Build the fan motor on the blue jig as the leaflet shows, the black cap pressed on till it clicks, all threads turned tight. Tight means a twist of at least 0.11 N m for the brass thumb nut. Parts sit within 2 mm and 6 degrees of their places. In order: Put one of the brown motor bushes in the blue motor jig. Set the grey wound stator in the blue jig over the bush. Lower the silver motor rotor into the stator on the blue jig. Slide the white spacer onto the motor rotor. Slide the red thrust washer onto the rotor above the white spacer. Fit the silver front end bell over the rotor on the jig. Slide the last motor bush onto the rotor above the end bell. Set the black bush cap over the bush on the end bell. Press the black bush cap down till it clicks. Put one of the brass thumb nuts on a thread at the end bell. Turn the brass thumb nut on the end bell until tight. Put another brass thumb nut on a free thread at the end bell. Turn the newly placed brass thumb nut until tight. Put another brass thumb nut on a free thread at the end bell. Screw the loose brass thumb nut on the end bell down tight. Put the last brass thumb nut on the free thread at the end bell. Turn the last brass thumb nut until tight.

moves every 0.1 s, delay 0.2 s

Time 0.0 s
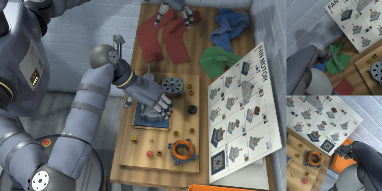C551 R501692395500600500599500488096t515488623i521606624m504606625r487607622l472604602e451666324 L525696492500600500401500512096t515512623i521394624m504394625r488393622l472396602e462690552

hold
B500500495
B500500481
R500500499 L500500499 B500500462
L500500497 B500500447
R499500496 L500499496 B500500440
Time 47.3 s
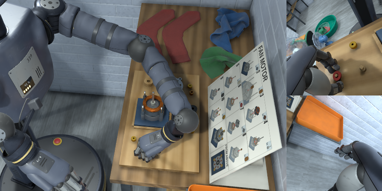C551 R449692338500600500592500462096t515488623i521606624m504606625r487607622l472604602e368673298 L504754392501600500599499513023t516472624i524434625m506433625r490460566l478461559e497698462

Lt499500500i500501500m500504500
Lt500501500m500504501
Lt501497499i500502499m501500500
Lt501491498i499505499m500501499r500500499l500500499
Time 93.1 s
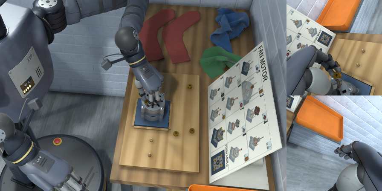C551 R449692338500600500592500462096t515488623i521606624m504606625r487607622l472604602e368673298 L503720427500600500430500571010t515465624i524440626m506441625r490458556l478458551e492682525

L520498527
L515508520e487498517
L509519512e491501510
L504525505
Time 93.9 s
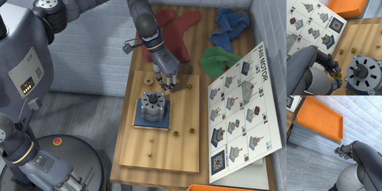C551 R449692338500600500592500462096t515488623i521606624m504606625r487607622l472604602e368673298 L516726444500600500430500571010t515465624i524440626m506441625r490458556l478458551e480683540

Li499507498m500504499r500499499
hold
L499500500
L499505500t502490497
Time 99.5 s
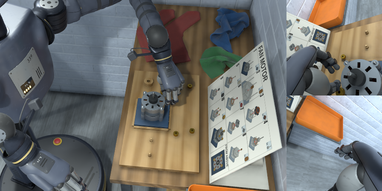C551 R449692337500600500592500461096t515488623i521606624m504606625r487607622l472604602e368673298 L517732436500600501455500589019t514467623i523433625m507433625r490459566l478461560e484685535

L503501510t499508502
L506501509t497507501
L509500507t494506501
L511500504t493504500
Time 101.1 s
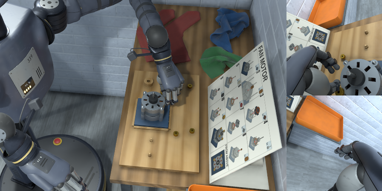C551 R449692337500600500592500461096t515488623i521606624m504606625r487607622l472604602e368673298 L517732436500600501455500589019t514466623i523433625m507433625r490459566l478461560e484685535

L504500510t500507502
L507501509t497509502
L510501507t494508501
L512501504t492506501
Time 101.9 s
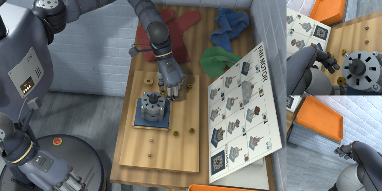C551 R449692338500600500592500462096t515488623i521606624m504606625r487607622l472604602e368673298 L520732441500600501454499589035t516483626i523433625m507433625r490459566l478461560e483685537

L497499490t500493499
L494500492t503494499
L491500495t505496500
L489501498t506499501
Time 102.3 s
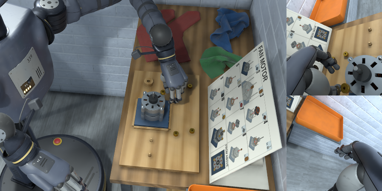C551 R449692338500600500592500462096t515488623i521606624m504606625r487607622l472604602e368673298 L521732437500600501454499589026t508474624i523433625m507433625r490459566l478461560e485685534

L489501502t507502501
L491500505t506504502
L495501509t504506502
L498501511t503509502
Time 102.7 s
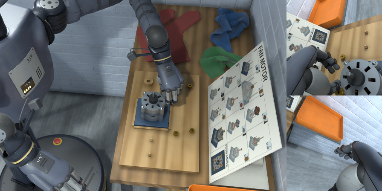C551 R449692337500600500592500461096t515488623i521606624m504606625r487607622l472604602e368673298 L517732436500600501455500589019t514466623i523433625m507433625r490459566l478461560e484686535

L501501513t501512502
L503501514t497512502e493495508
L502501512t494511502
L501500509t493508501
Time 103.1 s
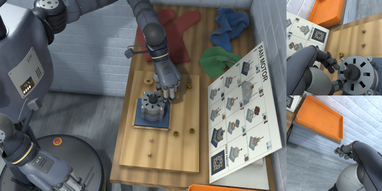C551 R448692337500600500592500461096t515488623i521606624m504606625r487607622l472604602e368673298 L516732440500600500455500589023t522470624i523433625m507433625r490459566l478461560e482685539

L499500506t496500500
L499500503t499496499
L499500501t500495499
Lt500496499
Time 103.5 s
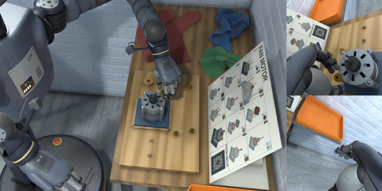C551 R449692338500600500592500462096t515488623i521606624m504606625r487607622l472604602e368673298 L516732443500600501454500589031t515479625i523433625m507433625r490459566l478461560e480684541

hold
Lt500499500
L500500499
L502500496
L505501493499500500500
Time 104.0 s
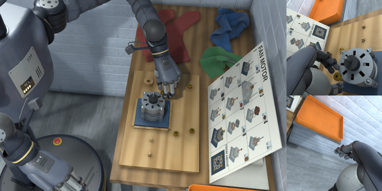C551 R449692338500600500592500462096t515488623i521606624m504606625r487607622l472604602e368673298 L516732444500600501454499589026t515474624i523433625m507433625r490459566l478461560e480684541

L508501494
L511500496
L511500495t499495499
L509500493t499493499
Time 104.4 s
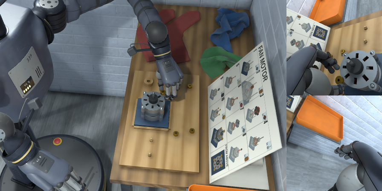C551 R448692338500600500592500462096t515488623i521606624m504606625r487607622l472604602e368673298 L519732441500600500454500589032t516479625i523433625m507433625r490459566l478461560e482684538

L506500491t500491499
L502499490t502490499
L497499490t503491499
L493499492
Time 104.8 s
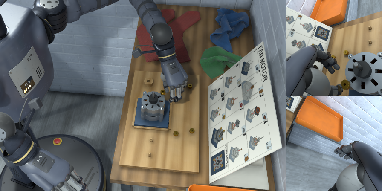C551 R449692338500600500592500462096t515488623i521606624m504606625r487607622l472604602e368673298 L522733438500600500454500589026t513473624i523433625m507433625r490459566l478461560e484685535

L491500495t503499500
L491500498t502501500
L491500502t501503500
L492500505t501504500
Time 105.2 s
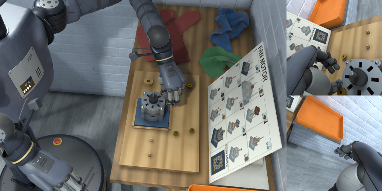C551 R449692338500600500592500461096t515488623i521606624m504606625r487607622l472604602e368673298 L519732436500600500454500589021t516468624i523433625m507433625r490459566l478461560e485685534

L496500508t500505501
L499500510t499507501
L503501511t497509502
L506501510t495510502
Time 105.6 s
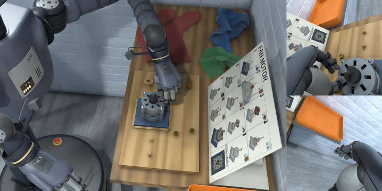C551 R449692337500600500592500461096t515488623i521606624m504606625r487607622l472604602e368673298 L516732438500600499455501589019t520467623i523433625m507433625r490459566l478461560e483685537

L510501508t492511502
L513502506t489511502
L514502502
L512501497t487498499
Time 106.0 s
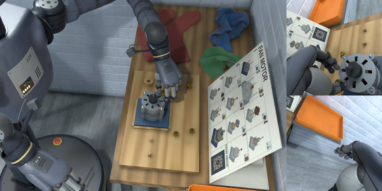C551 R448692338500600500592500462096t515488623i521606624m504606625r487607622l472604602e368673298 L518732441500600500454500589034t522481626i523433625m507433625r490459566l478461560e482685538

L506500492t494495499
L501499490t500494499
L497499491t505495500
L495500493t506495500
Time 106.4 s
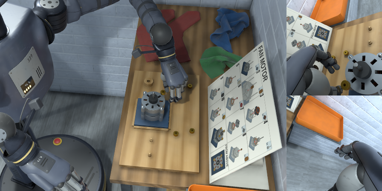C551 R449692338500600500592500462096t515488623i521606624m504606625r487607622l472604602e368673298 L522733439500600500454500589031t509479625i523433625m507433625r490459566l478461560e483685536

L491501495t508496500
L488501497t509497500
L487501501t510500500
L489501505t508504501
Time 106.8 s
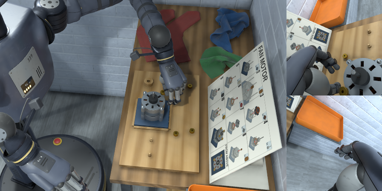C551 R449692338500600500592500462096t515488623i521606624m504606625r487607622l472604602e368673298 L519732436500600500455501589021t512469623i523433625m507433625r490459566l478461560e485686534

L495500509t504505501
L499500510t500504501
L503500509t497504501
L506500508t495504500
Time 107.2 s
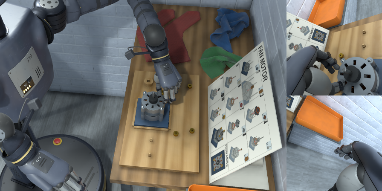C551 R449692338500600500592500462096t515488623i521606624m504606625r487607622l472604602e368673298 L516732439500600500454500589024t521472624i523433625m507433625r490459566l478461560e483685537

L510500506t493504500e499495502
L512500504t491503500e501497499
L513500500t490499500e503498497
L511501495t490494499e506501492
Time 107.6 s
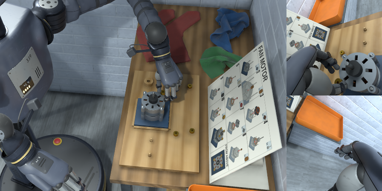C551 R448692338500600500592500462096t515488623i521606624m504606625r487607622l472604602e368673298 L518732441500600500454500589033t521481625i523433625m507433625r490459566l478461560e482684538

L507499491t493491499e507501491
L502499489t497492499
L497499490t500494499
L494500493t503498500
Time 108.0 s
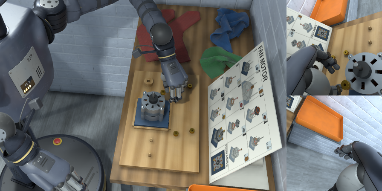C551 R449692338500600500592500462096t515488623i521606624m504606625r487607622l472604602e368673298 L522733438500600500454500589027t510474624i523433625m507433625r490459566l478461560e484685535

L492500496t504501500
L490500498t505502501
L490501502t505504501
L491501506t505506501
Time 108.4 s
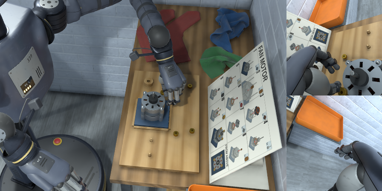C551 R449692338500600500592500461096t515488623i521606624m504606625r487607622l472604602e368673298 L519732436500600500454500589022t512469623i523433625m507433625r490459566l478461560e485685534

L495501509t503507501
L498501511t502510502
L502501511t499511502
L507500511t496511502
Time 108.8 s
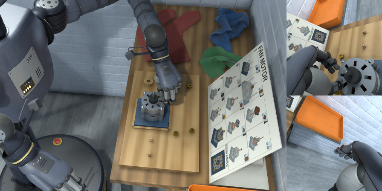C551 R449692337500600500592500461096t515488623i521606624m504606625r487607622l472604602e368673298 L516732438500600500455500589021t520469623i523433625m507433625r490459566l478461560e483685537

L510500508t494509502
L512500504t492505501
L512500499t492499500
L510500495t494496499
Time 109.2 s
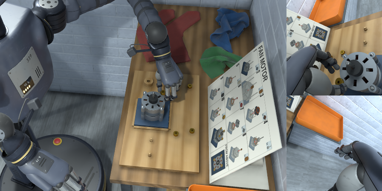C551 R448692338500600500592500462096t515488623i521606624m504606625r487607622l472604602e368673298 L519733441500600500454500589035t518482626i523433625m507433625r490459566l478461560e482685538

L505500492t497494499
L501499491t499493499
L497499491t501493499
L494500492t504494499
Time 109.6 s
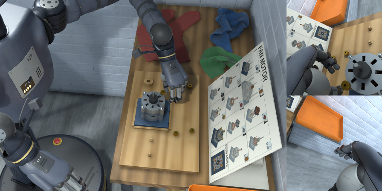C551 R449692338500600500592500462096t515488623i521606624m504606625r487607622l472604602e368673298 L522733438500600500454500589031t510478625i523433625m507433625r490459566l478461560e484685535

L491500495t505496499
L489500498t507498500
L489500502t507501501
L491501506t506503501
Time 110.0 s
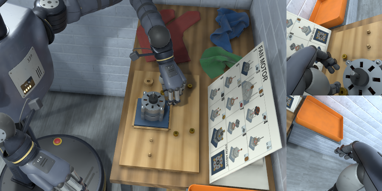C551 R449692338500600500592500462096t515488623i521606624m504606625r487607622l472604602e368673298 L520732436500600500455500589022t510470623i523433625m507433625r490459566l478461560e485685534

L495501509t503504501
L498501511t502508502
L501501512t499509502
L503501513t496510502
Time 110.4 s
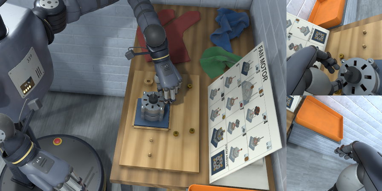C551 R449692337500600500592500461096t515488623i521606624m504606625r487607622l472604602e368673298 L516732438500600500455500589020t519467623i523433625m507433625r490459566l478461560e483685536

L503501512t494510502
L502501510t492509501
L500501507t493504500
L498500503t498498499
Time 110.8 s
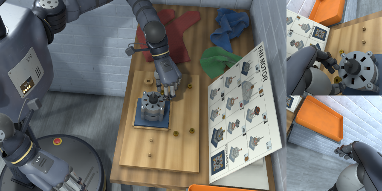C551 R448692338500600500592500462096t515488623i521606624m504606625r487607622l472604602e368673298 L517732442500600500454500589029t518477625i523433625m507433625r490459566l478461560e481685539

Lt500495499
hold
hold
L503501497
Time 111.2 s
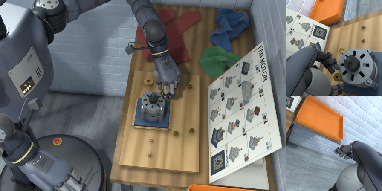C551 R449692338500600500592500462096t515488623i521606624m504606625r487607622l472604602e368673298 L516733443500600500454500589027t514475624i523433625m507433625r490459566l478461560e479685541

L505501493
L508501494501500500500
L510500496
L511500495t500495500
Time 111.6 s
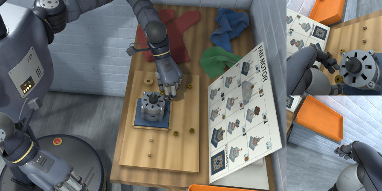C551 R449692338500600500592500462096t515488623i521606624m504606625r487607622l472604602e368673298 L518733442500600500454500589030t515478625i523433625m507433625r490459566l478461560e481685539

L509500494t500493500
L505500491t501491499
L501500490t502491499e506497493
L497500490t503493499
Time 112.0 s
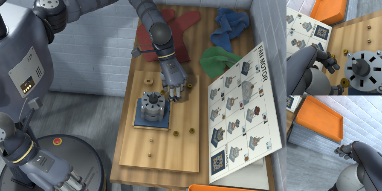C551 R449692338500600500592500462096t515488623i521606624m504606625r487607622l472604602e368673298 L522733440500600501454499589028t513476625i523433625m507433625r490459566l478461560e484686536

L493499492
L491500495t503499500
L490500498t502501500
L491500502t501503500
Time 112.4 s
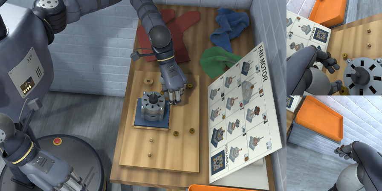C551 R449692337500600500592500461096t515488623i521606624m504606625r487607622l472604602e368673298 L520733436500600501455500589021t515469624i523433625m507433625r490459566l478461560e485685534

L492500505t500505501
L496500508t500506501
L499500510t499508501
L503501511t497510502
